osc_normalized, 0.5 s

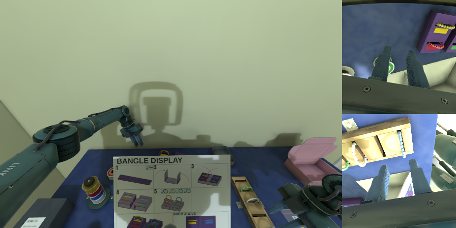R 266 -361 104, -1 37 -93, -100 -3 0, 34. L 602 185 113, -16 -33 -93, -20 -91 36, 26. Base. Camera 119 0 602, 86 0 -51, 0 -100 0

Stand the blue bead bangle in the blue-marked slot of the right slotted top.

[-0.063, 0.002, -0.024, 0.000, 0.000, 0.000, 0.39, 0.000, 0.000, 0.000, 0.000, 0.000, 0.000, 0.53, 0.000, 0.000, 0.000]
